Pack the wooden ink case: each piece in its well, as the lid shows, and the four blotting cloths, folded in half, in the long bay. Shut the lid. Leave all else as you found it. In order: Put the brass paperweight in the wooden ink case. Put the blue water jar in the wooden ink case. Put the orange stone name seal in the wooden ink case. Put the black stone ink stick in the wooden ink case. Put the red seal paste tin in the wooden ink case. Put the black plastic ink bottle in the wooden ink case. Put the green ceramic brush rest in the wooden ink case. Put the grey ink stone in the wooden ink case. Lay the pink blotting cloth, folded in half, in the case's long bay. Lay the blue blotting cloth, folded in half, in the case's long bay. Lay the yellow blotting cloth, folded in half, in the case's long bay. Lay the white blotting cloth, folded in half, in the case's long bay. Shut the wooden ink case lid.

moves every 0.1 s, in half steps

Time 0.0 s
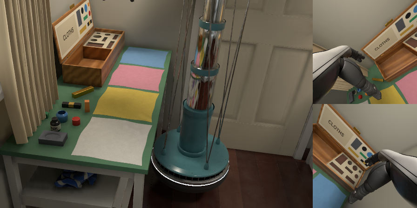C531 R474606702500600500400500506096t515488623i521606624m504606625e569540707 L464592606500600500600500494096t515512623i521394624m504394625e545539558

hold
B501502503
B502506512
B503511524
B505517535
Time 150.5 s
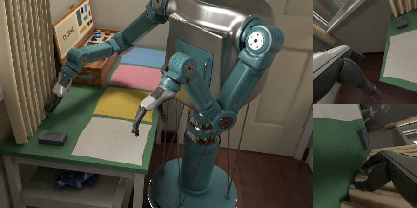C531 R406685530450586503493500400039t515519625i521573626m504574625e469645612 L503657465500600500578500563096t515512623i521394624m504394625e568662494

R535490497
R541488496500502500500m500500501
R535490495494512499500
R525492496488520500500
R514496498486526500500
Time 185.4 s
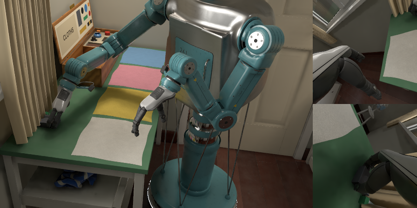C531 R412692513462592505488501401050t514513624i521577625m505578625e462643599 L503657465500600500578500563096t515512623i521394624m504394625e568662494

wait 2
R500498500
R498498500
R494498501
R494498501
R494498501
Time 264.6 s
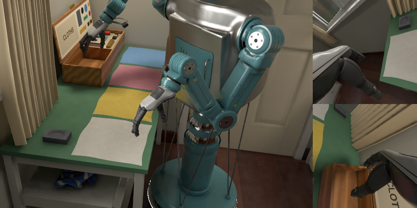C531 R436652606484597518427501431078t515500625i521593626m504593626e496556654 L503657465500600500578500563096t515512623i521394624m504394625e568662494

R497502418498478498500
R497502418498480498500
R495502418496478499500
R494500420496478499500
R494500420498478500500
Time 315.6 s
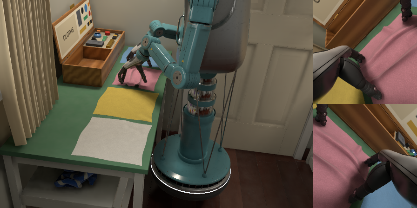C531 R490691655513599499402513514096t515488623i521602625m504602625e570651688 L484691608514599498598486486096t515513623i521396625m504398626e538650543

R483504503m501506500 L486506502m500498501
R483504503m501507500 L486506502m500495500
R483506503m501508500 L483506503m500491500
R484506501498500498500m500509499 L481506503m500487499
R481506503m500511499 L481506503m500485499
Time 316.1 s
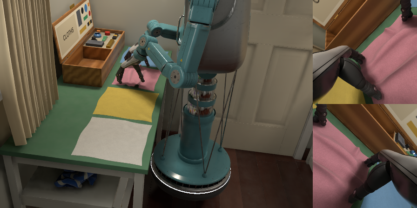C531 R486691656513599498402513514096t515488623i521602625m504601626e567652688 L480691609514599498598486486096t515513623i521396625m504404627e536650544

R481506503m500512498 L482506501m500484498
R483506503m500513498 L482506501m500482497
R485506504m500513498 L484506501m499483497
R490504502m500512498 L488506502m499485497
R492504501m500511498 L490504500
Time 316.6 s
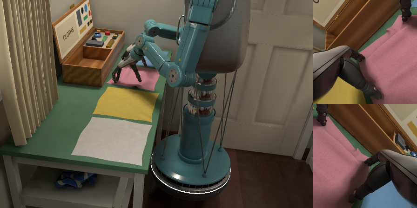C531 R483691656513599498402513514096t515488623i521602625m504606626e564652688 L477691609514599498598486486096t515513623i521396625m504393625e533650545

R494504501m500509498
hold
Rm500505499 Lm500497499
Lm500499500
Rm500502500 Lm500501500
Rt500502500i500499500m500497500 Lt500493502i500502501m500506502
R498500502t500507501i500494500m500489501 L498500500t500490502i500508501m500514502
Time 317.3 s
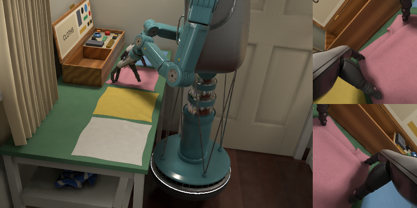C531 R482691656513599498402513514096t515488623i521602626m504611625e564652688 L476691609514599498598486486096t515512623i521396625m504387624e533650545

R498498500t500509501i500491500m500484501e490498513 L500496500t500491501i500512500m500518501
R500492500t500508501i500493499e490498513 L502492500
R502486500500500500500t500507500i500499499m500490500e497498506 L502486500t500496500i500503500m500510500
R509488497499502504500t500505500i500499500e510498502 L506488499501500504500t500495500i500501500m500505500
R515494494501502508500t500506501i500496501m500499500 L510494498501502508500t500494500i500505500m500502500
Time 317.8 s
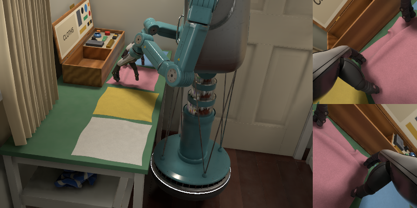C531 R483689656513599498402513515078t515500624i521594625m504593625e563651689 L476689609514599498598486486079t516501625i521407626m504407625e533650545

R521500493503502509500t500502500i500498500m500499500 L515500496500502510500t500499500i500501500m500501500
R521500493502502510500m500499500 L517502497502504510500t499500500
R521502493500502510500 L517502497502504510500
R521502493500502510500 L517502497502504510500
R521502493502502510500 L515504496502502510500
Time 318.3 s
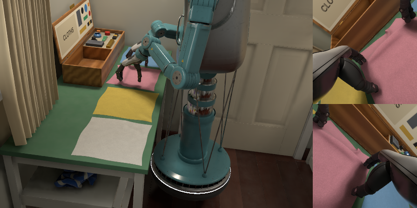C531 R488689654504600499401504517074t516502624i521591625m504592625e572651690 L480689608504600499598496483076t515499625i521408626m504408625e538650541

R521504493503502509500 L515504496502502510500
R515508496501500506500 L510508498
R506512499 L506512499
R500512500 L500512500
R500510500 L500510500
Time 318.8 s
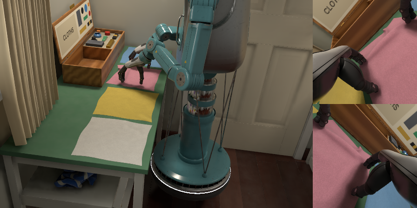C531 R491691654499600500401499517074t516502624i521591625m504592625e577650690 L482690608499600500598501482076t515499625i521408626m504408625e542650538

hold
hold
R500500500
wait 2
R498502500 L498502500
R494508501 L496508501500500502500
R492510501 L496510501
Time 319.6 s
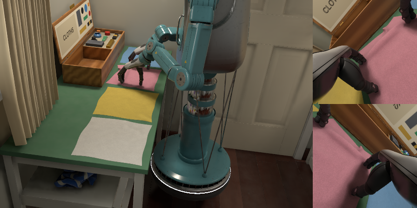C531 R490693654499600500401499517074t516502624i521591625m504592625e576650690 L482692608499600500598501482076t515499625i521408626m504408625e542650538

R496508501 L498510500502500502500
R498506500 L500508500
R500506500 L500508498t501499500
hold
L500506498
Lt501498500
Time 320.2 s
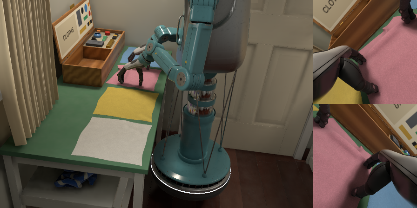C531 R490693654499600500401499517075t515501624i521591625m504591625e576650690 L481693608498600501598502482076t515499624i521408626m504408625e542650538

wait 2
Rt500507500i500495500m500495500 Lt501494500i500504500m500505500
Lt500493500
Ri500495500 Li500504500
Rt500503500i500495500m500495500 Lt500498501i500504500m500505500
Rt500502500i500495500m500495500 Li500504500m500505500
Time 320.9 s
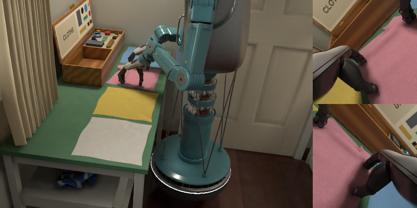C531 R490693654499600500401499517069t515503624i521585625m504589625e576650690 L482693608498600501598502482071t515499624i521414626m504412625e542650538

R500504500i500495500 Li500504500m500505500
Ri500495500m500495500 Lt501499500i500504500m500505500
Ri500495500m500495500 Lt501500500i500504500m500505500
R502506500i500495500m500495500 L500504498i501505500m500505500
Ri500495500m500495500 Li501505500m500505500
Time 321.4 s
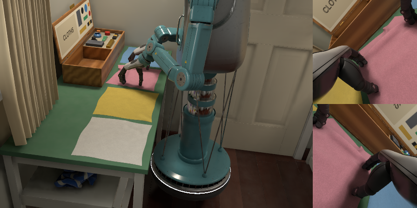C531 R489693654498600500401498517064t515502624i521577625m504586625e576651690 L481693608498600501598502482065t515499624i521420626m504418625e542650538

Ri500495500 L502506500i500505500m500505500
Ri500495500m500495500 Li500505500m500505500
Ri500495500m500495500 Li500505500m500505500
Ri500495500m500495500 Li500506500m500505500
Ri500494500m500495500 Li500506500m500505500
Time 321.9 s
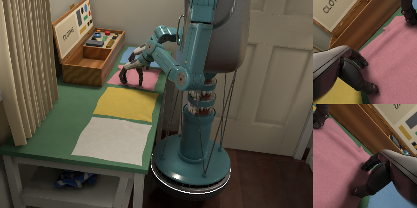C531 R489693654498600500401498517059t515503624i521573626m504581625e576650690 L481693608498600501598502482060t515500624i521427626m504423625e542650538

R502506500i500494500m500495500 Li500506500m500505500
Ri500498499m500495500 L502506498i500506500m500505500
R504506501m500495500 Li500506500m500506500
Rm500495500 Li500506500
Rm500495500 Li500506499m500501499
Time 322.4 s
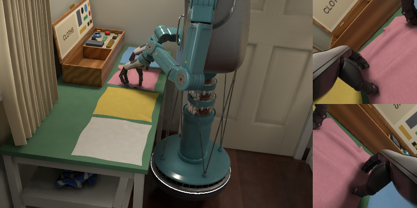C531 R489693654498600500401498517053t515505624i521571625m504575625e576650690 L481693608497600501598503482054t515500624i521436626m504427626e542650538

Ri500501500m500495500 Li500506499
Rm500495500 Li500506500
Rm500495500
Rt500504501m500499500 Li500504500
R502508500t500509500i500497500m500498499 Li500506500
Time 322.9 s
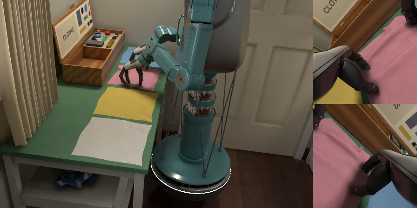C531 R489693654498600500401498517052t515505624i521572625m504573626e576650690 L481693608498600501598502482050t515500624i521442626m504427625e542650538

Rt500514500i500494499m500496499 Lt500499500
R502506500t501518499i500492498m500495498 Lt500497500i500503499
Ri500493499m500495499 Lt500492501i499505498m500502500
Rt501516499i500494499m500495499 Lt500487500i499508496m500504499
Rt501514499i500495500m500496500 Lt501484500i499510496m500505499
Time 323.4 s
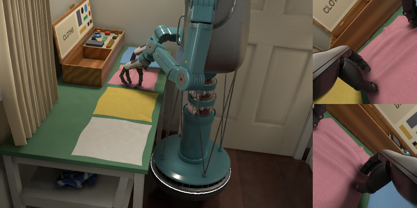C531 R490693654499600500401499517035t515515624i521563624m504567624e576651690 L482693608498600501598502482043t515496625i521447625m504428625e542650538

Rt501513499i500495500m500495500 Li500507497m500504499
Rt501512499i500495500m500495500 Lt501485500i500505499m500504500
Rt501512498i500495499m500495499 L496504499t501485499i500505500m500504500
Rt501511498i500495499m500495500 Lt501484499m500505500
R498504502t501511498i500496499m500496500 Lt501485499i499506499m500506500
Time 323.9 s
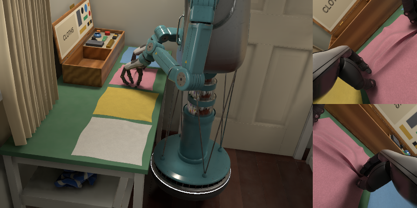C531 R490693654499600500401499517015t516527623i521555623m504559624e576651690 L482693608499600501598501482023t515485624i520457623m504436624e542650538

Ri500496500m500496500 Lt501487498i499505498m500507499
R500504502t500506499i500496500m500496500 Lt501488498m500506499
Rt500506499i499496500m500496500 Lt501490498i500502499m500506499
R500506500t500506499i499496499m500496499
R500506500t500506499i500496499m500496499 L500504500t500493499m500504500
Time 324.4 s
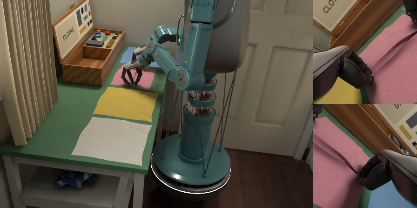C531 R490693654499600500401499517005t516533622i520551623m504554624e576650690 L481693608498600501598502482009t516476623i520460622m504443623e542650538

Rt500506499i500495499m500496499 L500506500t500493499m500503500
Rt501506499 Lt500492499m500503500
Rt501507499i499494499m500497500 Lm500504500
Lt501492499
Rt501508498i500494498m500497500 Lt501491499
Rt501509498i500493498m501497500 Lt501491498m500504499
Rt501510498 Lm500504499
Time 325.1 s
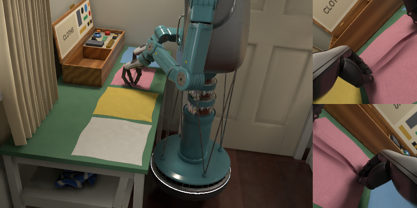C531 R489693654498600500401498517001t516533623i521549624m504549624e576650690 L481693608497600501598503482007t515474624i520459622m504446624e542650538

Ri499493498m500497500 Lt501491498m500504499
Rt501511497i499492497m500497499
Rt501512497m500496499
Ri499491497 Lt501491498m500502500
hold
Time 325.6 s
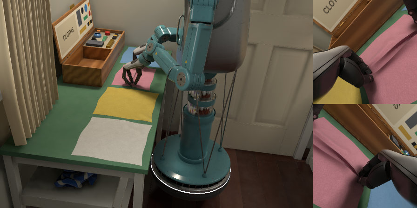C531 R489693654498600500402498517000t515533624i521548625m504547624e576650690 L481693608498600501598502482005t515473623i520459622m504448624e542650538

Rt501513496m500497499
Rt501514496i500491496m500497499
R504508501 L500504498t501490498
R504506501m500497499 L500502498
R504500499 L500498498
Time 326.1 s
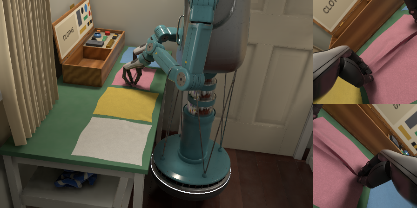C531 R489692654498600500402498517000t516534624i522548625m504546624e576651690 L481693608498600501598502482004t515473624i520458622m504449624e542650538

R504494499500500500500 L500492498m500502500
R502488498t501513496 L500484498
R500482500 L500480500
R500480500 L500480500
R500480500 L500480500
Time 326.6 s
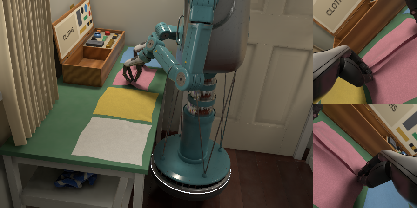C531 R490689654498600500402498517000t516535624i522547625m504546625e576651689 L482688608498600501598502482003t516472623i520458622m504450624e542650538

R500480500 L500480500
R500480500 L500480500
R500482500 L500484500
R500486500 L498486500
R500490500 L498490500
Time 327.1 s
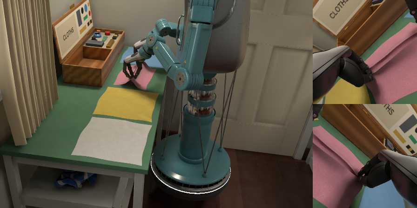C531 R490684654498600500402498517000t516535624i522547625m504546625e575651689 L481684608498600501598502482002t516472623i520458622m504451624e541650539

R500494500 L500492500
hold
hold
hold
R500496500 L500496500
R500492500 L500492500
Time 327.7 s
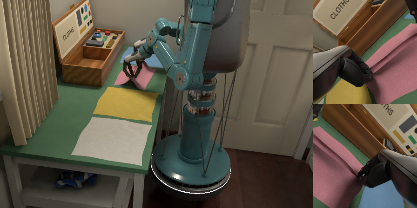C531 R490683654498600500402498517000t516535624i522547625m504546625e575651689 L482683608498600501598502482002t516472623i520458622m504451624e541650539

R500484500 L498486500
R500480500 L500482500
R500474500 L500476500
R500470500 L500472500
R498470500 L500472500
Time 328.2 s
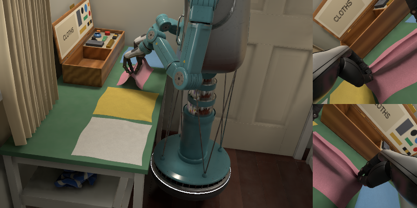C531 R490677654498600500402498517000t516535624i522547625m504546625e574651688 L481677608498600501598502482002t516472623i520458622m504451624e540650540

R496470499e480502499 L498472500
R492472499e473502504 L496472499
R490472498e468502509 L494472499
R488474498500498498500e462500512 L492474499498498500500
R486474498500496498500e462500508 L490474496498498498500
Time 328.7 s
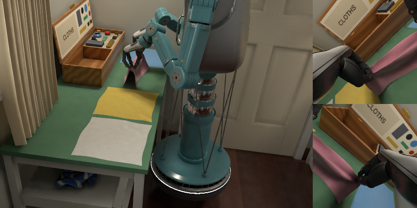C531 R488670653498600500401498517000t516535624i522547625m504546625e567652689 L480671607498600501598502482002t516472623i520458622m504451624e537650542

R483476495e466500499 L486476496498496498500
R481476495500498498500e464500494 L485476496
R479478495500496498500e459496504 L485476496500496498500
R478478497e453494515 L485476496500496498500
R480480497500498500500e462494510 L486480496500496500500
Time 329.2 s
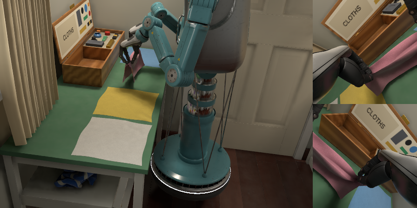C531 R483664652499600500401499514000t516535624i522547625m504546625e556651690 L477664606500600500599500485002t516472623i520458623m504451624e532650546

R484484498498498498500 L488484496498496500500
R490490496 L490488496
R494494499500498500500 L494494497
hold
hold
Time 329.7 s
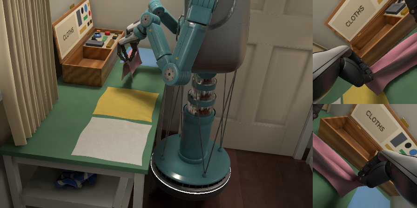C531 R480661652500600500401500512000t516535624i522547625m504546625e552650690 L475661605500600499599500487002t516472623i520458623m504451624e530650547

R500500500
hold
hold
hold
hold
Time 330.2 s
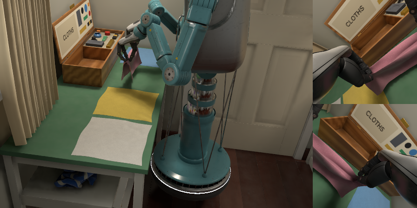C531 R480661652500600500401500512000t516535624i522547625m504546625e552650690 L475661605500600499599500487002t516472623i520458623m504451624e530650547

hold
hold
hold
hold
hold
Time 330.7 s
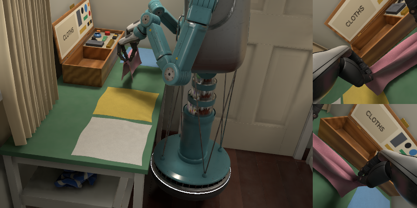C531 R480661652500600500401500512000t516535624i522547625m504546625e552650690 L475661605500600499599500487002t516472623i520458623m504451624e530650547

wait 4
R496498501 L496496501
R491496503 L490494502
R485492504e479496505 L483492503e481496503
R479490503e470492511 L481492505
R475488504e463488516 L475488504502498500500
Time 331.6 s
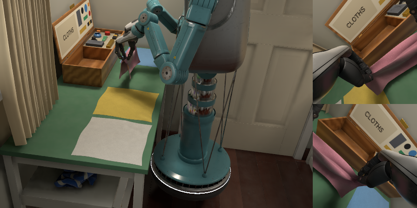C531 R477660652500600500401500512000t516535624i522547625m504546625e548649691 L472660606500600499599500487002t516472623i520458623m504451624e526649548

R472486508e466488513 L473486506
R470484508 L470484508
R469486507 L469486507e463488504
R469486507 L469486505e454482495
R471486506 L469486505e462484498
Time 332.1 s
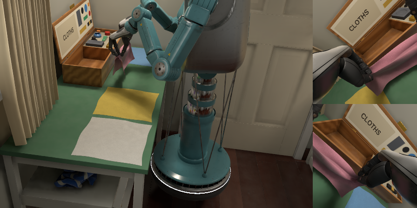C531 R470656654500600500401500512000t516535624i522547625m504546625e540647692 L464656608500600500599500488002t516472623i520458623m504451624e518646550

R471486506e470484511 L471486506
R469490507e466480521 L470488508
R468492509e469482517 L469492507e469486501
R469494507 L469496505e463480492
R469498505 L467498503e471482493
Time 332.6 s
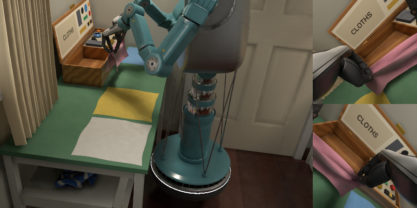C531 R462653656500600500401500512000t516535624i522547625m504546625e532643695 L456653609500600500599500488002t516472623i520458623m504451624e510642551

R469500505 L467498505e479488503
R467502505 L469502505
R467504505 L469504505
R467506503 L467506505
R469508503e482486509 L467508505
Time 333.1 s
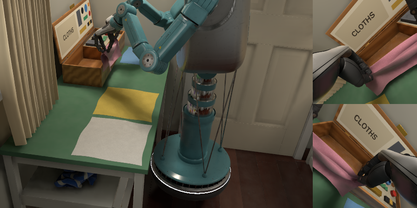C531 R453654657500600500401500512000t516535624i522547625m504546625e527641694 L447654610500600500599500488002t516472623i520458623m504451624e505640552

R469510503e481482519 L469510503
R471512506e484484514 L471512504
R473514504 L473514504e485488496
R477518505 L475518502e480484487
R479520503 L478522501e485490490
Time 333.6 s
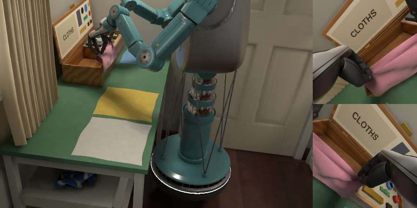C531 R445658658500600500401500512000t516535624i522547625m504546625e524637696 L440658611500600500599500488002t516472623i520458623m504451624e502637552

R479522503 L479522503e494496497
R482526501 L484526501
R486530502 L486528502
R488532502 L486532502
R486530502 L486530502
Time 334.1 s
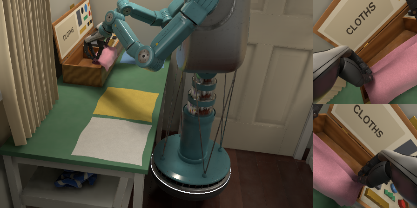C531 R441665658500600500401500512000t516535624i522547625m504546625e523638694 L435665612500600500599500488002t515472623i520458623m504451624e501637552

R486530502 L488530502
R488532502 L488532502
R488532502 L488532502
R488532502 L488532502
R486532502 L486532502
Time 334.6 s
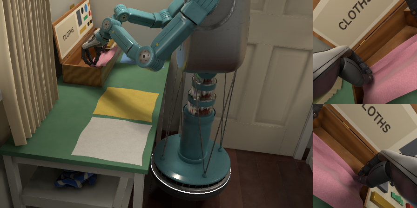C531 R437673659500600500401500512000t516535624i522547625m504546625e523638693 L431673612500600500599500488002t515472623i520458623m504451624e502637553

R486532502 L486532502
R486530502500500502500 L486530502
R488530502 L486530502502500502500
R488530502499500504500 L486528502501500504500
R486528502501500506500 L486530502501500506500
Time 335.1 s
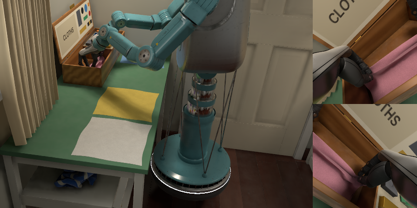C531 R434681659499600500401499512000t516535624i522547625m504546625e523638691 L428680613499600501599501488002t515471623i520458623m504451624e502637555

R484526501501500506500 L484528501501500506500
R479524503501500506500 L482524501501500506500
R475520504 L475518504
R473516504 L473516504
R475510504 L475510504
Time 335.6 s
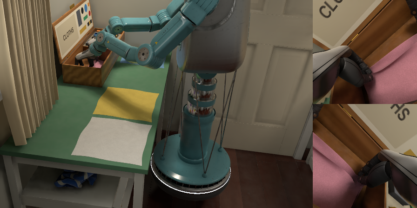C531 R428687660495600501401495512000t516535624i522547625m504546625e520637688 L422687614495600501599505488002t515471623i520458623m504451624e501637559

R479508503 L477506503
R484504501 L484504501
R490504500 L490504500
hold
hold
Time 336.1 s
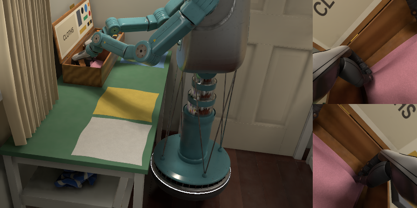C531 R424688660495600501401495512000t516535624i522547625m504546625e518635686 L418688614495600501599505488002t515471623i520458623m504451624e499635561

L500500500
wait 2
R500500502
Rt501510497i498494498m500499499 Li500502499m500499499
Rt500503498i499503500m500507500 Lt500496500i501492502m500493501
Rt500495500i500516502m500517501 Lt500500501i501481503m500487502
Rt500492501i500517502m500515501 Lt500502501i500478502m500486502
Ri500517501m500513501 Li500483501m500489501
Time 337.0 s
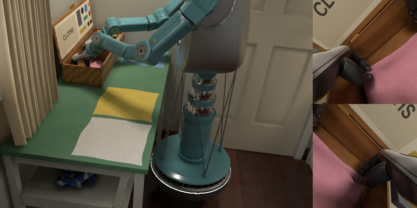C531 R424688661495600501401495512011t515533624i522559626m504559625e518635686 L418688614495600501599505488014t515470624i521443625m504440625e499635561

Rt500495501i499507499m500507500
hold
hold
hold
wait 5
R500498500 L500496500
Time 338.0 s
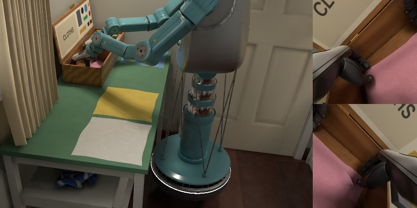C531 R424688661495600501401495512022t515528625i521566625m504566625e518635686 L418688614495600501599505488023t516472624i521434625m504434626e499635561

R500492500 L500492500
R500486500 L500486500
R500478500 L500478500
R500472500 L500472500
R500466500 L500466500
